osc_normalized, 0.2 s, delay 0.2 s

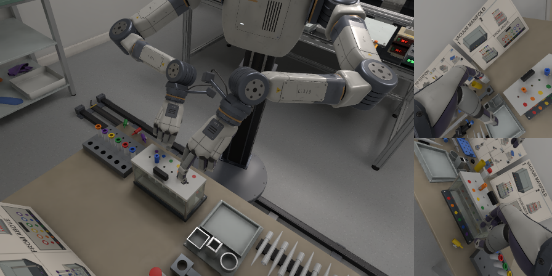R 523 -135 930, 5 -14 -99, 97 26 1, 17, tips 15 23 124, 15 67 125, 6 43 74, -10 40 66, -21 39 60. L 667 23 1062, 0 0 -100, -91 42 0, 96, tips 15 12 123, 24 -104 125, 6 -106 125, -10 -40 66, -21 -39 59. Camera 1085 157 1593, -68 -20 -71, -37 92 9

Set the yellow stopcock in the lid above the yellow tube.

[-0.039, -0.013, -0.149, -0.032, 0.011, -0.084, 0.75, 0.000, 0.009, 0.001, 0.000, -0.006, 0.002, 0.000, 0.000, 0.000, 0.000, 0.000, 0.000, 0.000, 0.000, 0.000, 0.000, 0.000, 0.000, 0.000, 0.000, 0.000, -1.00, 0.000, 0.000, 0.000, 0.000, 0.000, 0.000, 0.000, 0.000, 0.000, 0.000, 0.000, 0.000, 0.000, 0.000, 0.000]
